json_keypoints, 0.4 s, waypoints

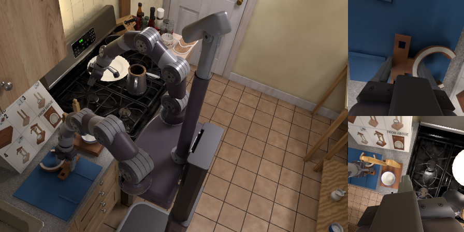R 526 -213 1235, 38 16 -91, 41 -91 1, 0. L 486 117 947, 0 24 -97, 100 2 0, 70. Base. Camera -175 718 2355, 16 -63 -76, -91 -39 13
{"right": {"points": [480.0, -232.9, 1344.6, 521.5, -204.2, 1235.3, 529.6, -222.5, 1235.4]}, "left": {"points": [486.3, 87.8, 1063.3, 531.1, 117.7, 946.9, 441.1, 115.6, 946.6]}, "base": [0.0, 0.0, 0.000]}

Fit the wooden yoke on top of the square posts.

{"right": {"points": [479.3, -232.9, 1344.9, 520.9, -204.2, 1235.6, 529.0, -222.5, 1235.7]}, "left": {"points": [437.3, 95.1, 1140.2, 485.3, 105.1, 1023.6, 412.8, 138.8, 1024.0]}, "base": [0.2, 0.0, 0.000]}
